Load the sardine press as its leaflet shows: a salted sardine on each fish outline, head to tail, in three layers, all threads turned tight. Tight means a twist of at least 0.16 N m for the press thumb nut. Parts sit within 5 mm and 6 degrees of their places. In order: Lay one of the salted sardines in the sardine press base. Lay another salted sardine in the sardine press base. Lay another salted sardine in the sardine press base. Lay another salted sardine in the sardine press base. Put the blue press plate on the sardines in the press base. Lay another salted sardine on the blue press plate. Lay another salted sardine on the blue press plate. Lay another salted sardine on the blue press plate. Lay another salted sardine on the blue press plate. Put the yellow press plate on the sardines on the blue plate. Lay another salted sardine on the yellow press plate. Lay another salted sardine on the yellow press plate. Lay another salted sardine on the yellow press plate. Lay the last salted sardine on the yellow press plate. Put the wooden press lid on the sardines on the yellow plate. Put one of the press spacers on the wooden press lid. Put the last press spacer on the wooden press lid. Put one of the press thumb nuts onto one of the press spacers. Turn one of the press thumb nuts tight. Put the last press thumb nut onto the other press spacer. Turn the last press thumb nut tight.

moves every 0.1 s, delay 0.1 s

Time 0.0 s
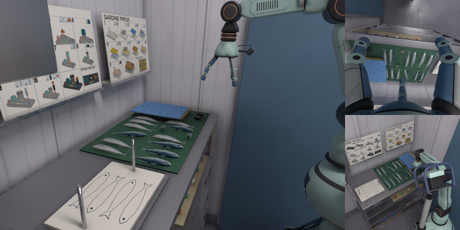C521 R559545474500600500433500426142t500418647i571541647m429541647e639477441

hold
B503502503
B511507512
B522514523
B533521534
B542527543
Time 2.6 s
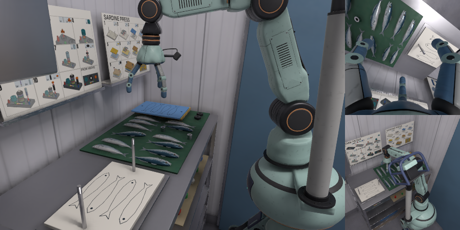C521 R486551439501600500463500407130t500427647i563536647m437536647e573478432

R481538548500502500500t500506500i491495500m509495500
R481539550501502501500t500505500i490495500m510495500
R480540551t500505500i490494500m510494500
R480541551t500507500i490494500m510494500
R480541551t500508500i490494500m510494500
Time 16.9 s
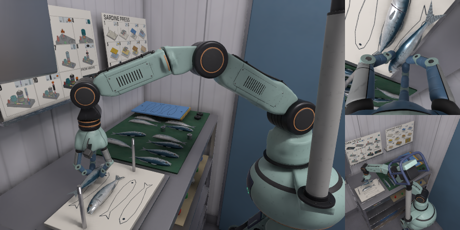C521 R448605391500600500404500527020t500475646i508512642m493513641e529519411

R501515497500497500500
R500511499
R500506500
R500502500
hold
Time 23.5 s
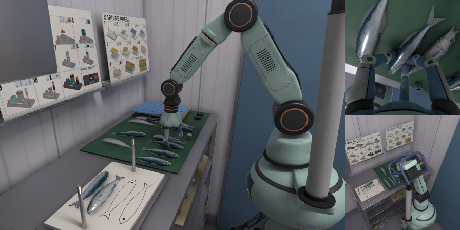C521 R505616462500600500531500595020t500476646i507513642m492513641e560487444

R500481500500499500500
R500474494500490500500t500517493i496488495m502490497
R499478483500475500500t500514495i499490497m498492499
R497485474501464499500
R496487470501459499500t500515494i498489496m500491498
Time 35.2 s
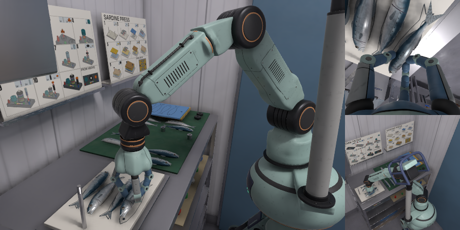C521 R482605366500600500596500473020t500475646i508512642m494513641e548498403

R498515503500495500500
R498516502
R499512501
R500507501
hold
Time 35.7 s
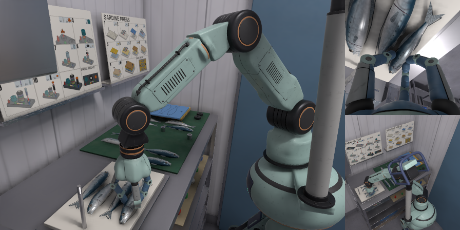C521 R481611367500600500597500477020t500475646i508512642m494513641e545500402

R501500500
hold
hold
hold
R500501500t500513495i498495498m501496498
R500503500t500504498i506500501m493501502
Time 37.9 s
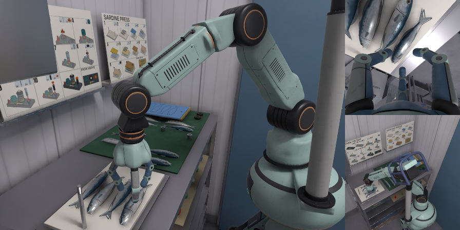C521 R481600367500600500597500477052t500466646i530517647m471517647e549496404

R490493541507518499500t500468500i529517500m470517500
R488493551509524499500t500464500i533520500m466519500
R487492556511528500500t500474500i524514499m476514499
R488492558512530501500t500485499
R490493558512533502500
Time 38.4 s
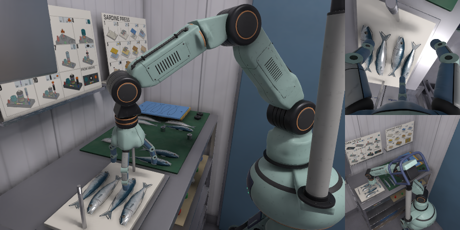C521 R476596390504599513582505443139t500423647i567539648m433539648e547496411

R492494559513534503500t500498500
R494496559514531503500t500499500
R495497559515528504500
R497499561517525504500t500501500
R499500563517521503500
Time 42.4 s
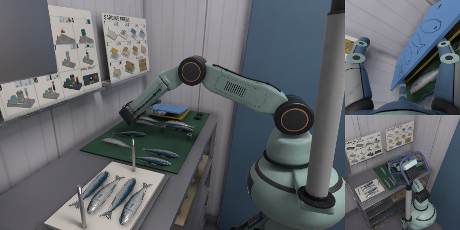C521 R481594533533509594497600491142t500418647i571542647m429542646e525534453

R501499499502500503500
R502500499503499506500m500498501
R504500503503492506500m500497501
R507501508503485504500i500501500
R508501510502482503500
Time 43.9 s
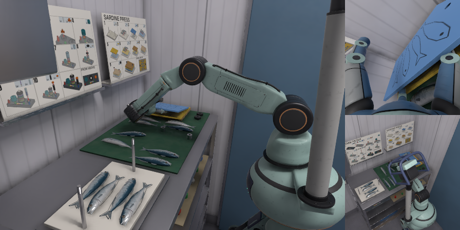C521 R484595542533509594499600491142t500418647i572542646m429540647e527534458

R501499500
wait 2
Rt500500499
Rt500516505
Rt500522506
Rt500522506
Rt500525503
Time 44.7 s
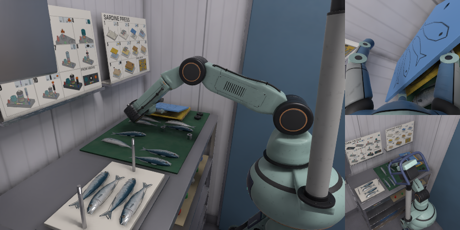C521 R484595542533508594497600492140t500430651i571541647m429541646e527534459

Rt500528499
Rt500528497
Rt500527494
Rt500526491
Rt500525488
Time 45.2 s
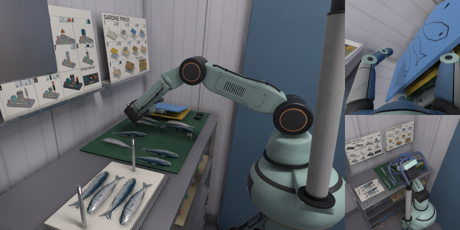C521 R484595542533508594497600492113t500471650i571541647m429541646e527534459

Rt500524486
Rt500521483
Rt500516490
Rt500516483
Rt500514485
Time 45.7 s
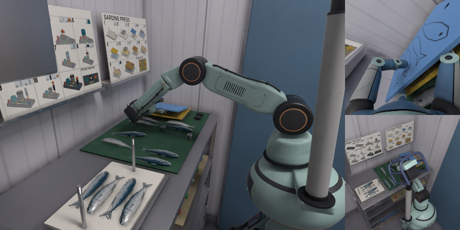C521 R484595542533508594497600492098t500507630i571541647m429541646e527534459

Rt500513486
Rt500510491
Ri499496501m501499501
Rt500508492m501497501
Rt500507493i499493502
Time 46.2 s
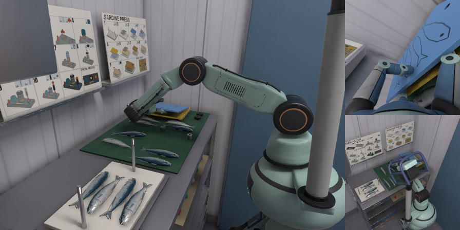C521 R484595542533508594497600493108t500519621i571544646m429544646e527535459

hold
Rt500507492
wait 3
R500498499502500499500
R499496497505500498500
R498492494508500496500
R497487492510500496500
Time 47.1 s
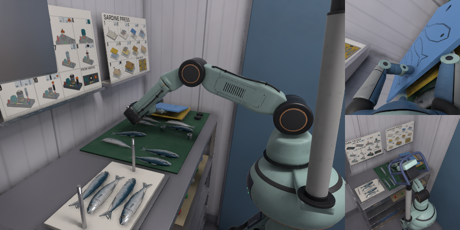C521 R484594542533503594498600497108t500519621i571543646m429544646e526536458

R497481491510500496500
R497477490511500496500
R497474490511500496500
R496473489510500496500
R496471489509500496500
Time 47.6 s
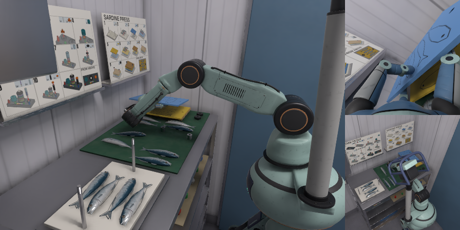C521 R482582536532482593506598517111t500520621i572546646m429547645e525537456

R497474490507500497500
R498485494
R500494498
R500498501502500500500
R500499501
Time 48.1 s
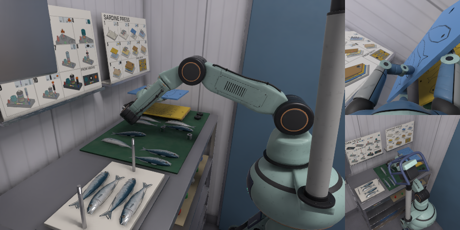C521 R481573532531475592508597524111t500520621i572546646m429547645e526534454

hold
R501499498501499499500
R502497488502496499500
R503495475502491499500
R504494463501486500500
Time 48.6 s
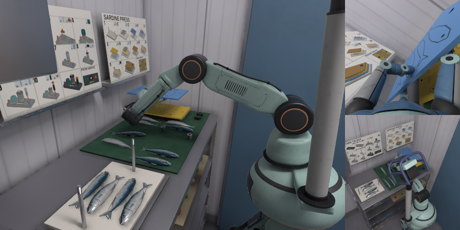C521 R481573529527473592507596526111t500520621i572546646m429547645e526532453

R505493455500483500500
R506492452500482500500
R506492452501482500500
R506492452501481500500
R506492451501481500500
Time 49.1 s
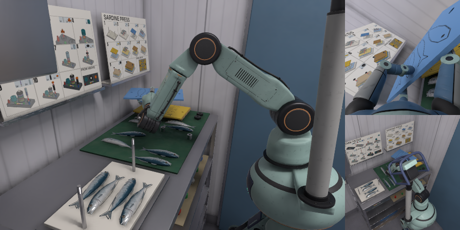C521 R483569505495474596499597526111t500520621i572546646m429547645e532513441

R506492451501481500500
R506492450501481500500
R505492450501481500500
R504492451501483500500
R504492449501484500500
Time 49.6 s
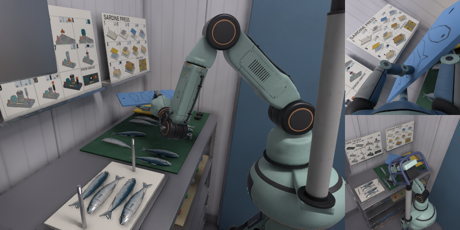C521 R486565477460475588490597523111t500520621i572546646m429547645e541500428

R503493449501485501500
R502493449501485501500
R502493448501486501500
R502494449501488501500
R501495449502488501500
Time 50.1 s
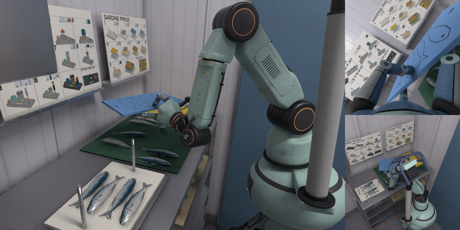C521 R487562449437476574484597518111t500520621i572546646m429547645e548494417

R500495448502488501500
R500495448501489501500
R499496448501489501500
R499497448501489501500
R499499447501489501500
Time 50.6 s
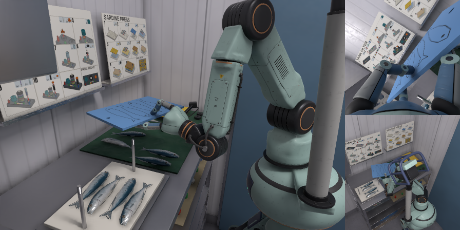C521 R487560420423475559480597514111t500520621i572546646m429547645e553492404

R499500447501490501500
R498502448501490501500
R497504448501489501500
R496507450501489501500
R495510451501490500500
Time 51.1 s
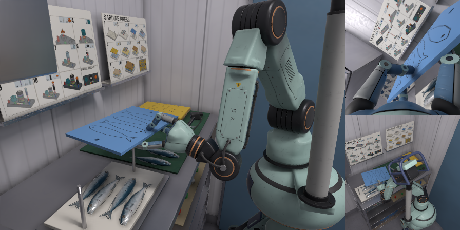C521 R487562391413475543477597510111t500520621i572546646m429547645e557495392

R493515453501490500500
R492518460501490501500
R489518477500493502500
R488517492
R492509501501499501500
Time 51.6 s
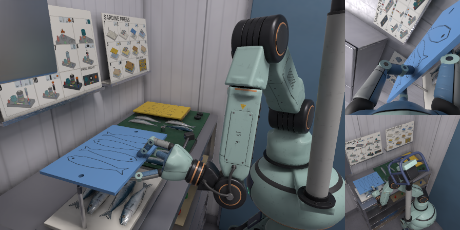C521 R482571371408475530475597506111t500520621i572546646m429547645e554504381

R497502501
hold
hold
hold
R500500501500500502500
R500502501500499503500
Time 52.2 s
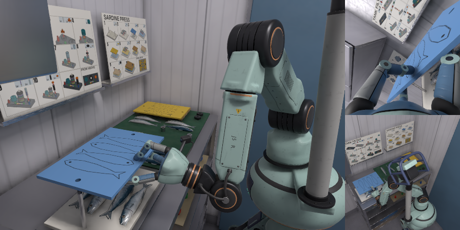C521 R481572371408475529476597507111t500520621i572546646m429548645e552506380

R500504501
R500505500
R500505500
R500507500
R500510500
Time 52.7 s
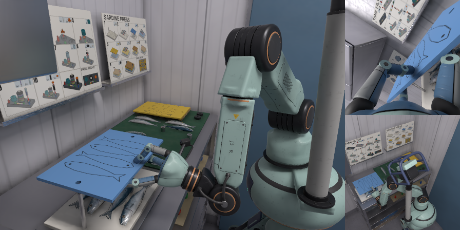C521 R481575372408473528474596506111t500520621i572546646m429548645e551509379

R500512500
R500513500
R500513500
R500508501
hold
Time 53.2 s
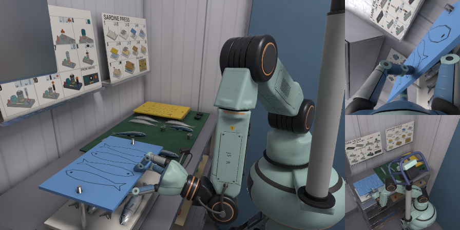C521 R481582372408473528474596506111t500520621i572546646m429548645e548515376

hold
hold
hold
R500510500
R500519500
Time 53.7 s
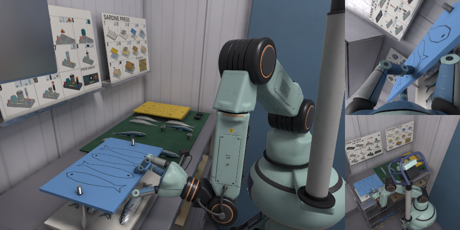C521 R481582372408473528474596506111t500520621i572546646m429548645e548515376

R500522500
R500520500
R499517500500500499500
R499513500499500497500
R499510501498500495500
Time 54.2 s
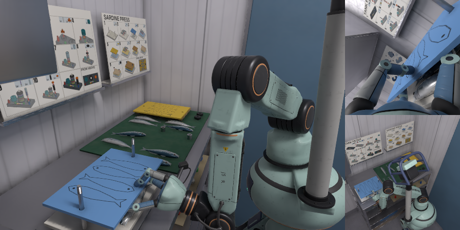C521 R480594372408475529476597506111t500520621i572546645m429548645e544524372

R499507501498500495500
R498503501498500495500
R498500500499500496500
R499499500500500498500
hold
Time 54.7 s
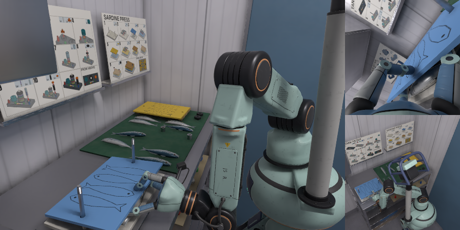C521 R480597372406485530485599503111t500520621i572546645m429548645e545522373

hold
Rt500494508
Rt500482517
Rt500487509
Rt500487507
Rt500486506i499498501
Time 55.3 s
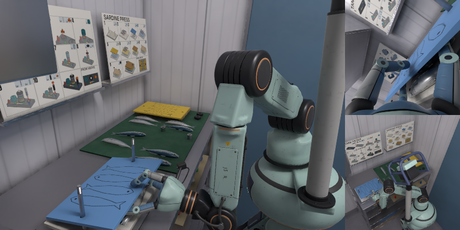C521 R480597372406485530485599503099t500507634i571540647m429543646e545522373

Rt500484508
Rt500484507
Rt500485504
Rt500485503
Rt500485503
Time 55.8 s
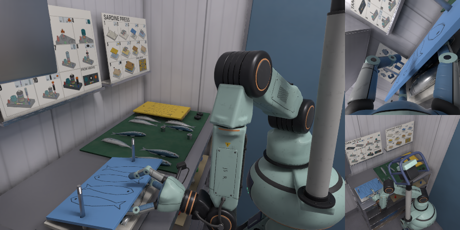C521 R480597372406485530485599503103t500486642i571539647m429543646e545522373

hold
hold
R505502498500501497500
R510504495500503494500
R513502494498502491500
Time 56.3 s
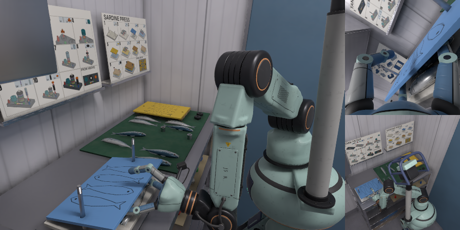C521 R480597372406486530487599503112t500472645i571539647m429542646e546521373

R514500495496501489500
R512500496496501489500
R510501497497500490500t500486499
R506503498497500491500
R503506499497500492500t500486499
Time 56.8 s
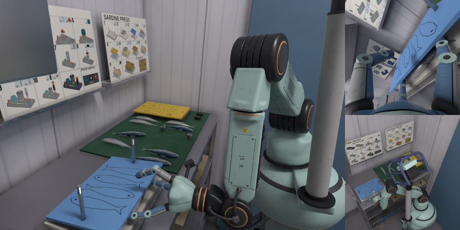C521 R486599369405503532503600499112t500471645i571539648m429542646e553512373

R501507499497500493500t500492499
R501507499497500494500t500496500
R506504498
R511501496
R516499494t500501500
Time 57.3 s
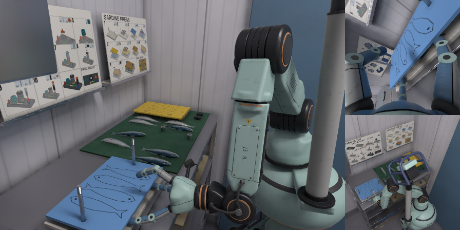C521 R489603369407517532516599494122t500454644i570539648m429541647e555509374

R517497494t500501500
R511497497t500498501
Rt500496501
Rt500495501
hold
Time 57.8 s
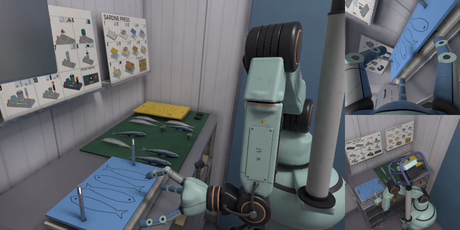C521 R495602367407517532516599494123t500453645i571538648m429540647e559507371

R501498499t500491502i495500499m505498500
R507489497t500498502i490497499m511495500
R511480498499501498500t500499501m510495500
R506479518494506492500t500501500i492496499m509495500
R498483542488511485500t500498499i491495499m509495499
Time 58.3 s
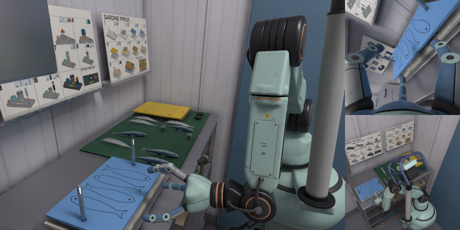C521 R497597366407518532517598494114t500447647i562535647m439536647e562503373

R493486557487514481500t500498500i491495500m509495500
R492488561490513479500t500487500i490495500m510494500
R491491562494510478500i490494500m510494500
R491493562497507478500i490494500m510494500
R490494562499505478500i490494500m510494500
